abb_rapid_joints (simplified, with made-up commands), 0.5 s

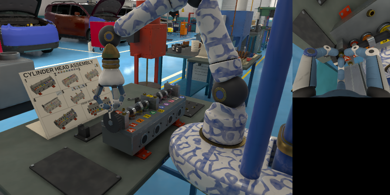R joints 19 22 53 110 -11 58 -169, 406 196 181, -9 10 -99, -89 -46 4, 17, tips 0 -17 132, 15 8 132, -15 8 132. Torso joints 510. Base. Camera -86 712 507, 52 -77 -37, -82 -57 2
MoveAbsJ [19.4,22.1,53.3,110.5,-11.4,57.9,-168.6], v10, fine, tool0;
g_MoveTo 17.5;
Set_thumb [0.0,-16.8,132.5];
Set_index [14.5,8.3,132.2];
Set_middle [-14.7,7.9,132.2];
Set_torso [510.5];
Set_base [0.0,0.0,0.0];

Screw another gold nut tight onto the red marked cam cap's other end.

MoveAbsJ [22.2,24.0,57.3,110.6,-14.0,58.0,-168.6], v40, fine, tool0;
g_MoveTo 0.0;
Set_thumb [0.0,-10.5,129.9];
Set_index [8.2,5.0,129.2];
Set_middle [-8.3,4.9,129.1];
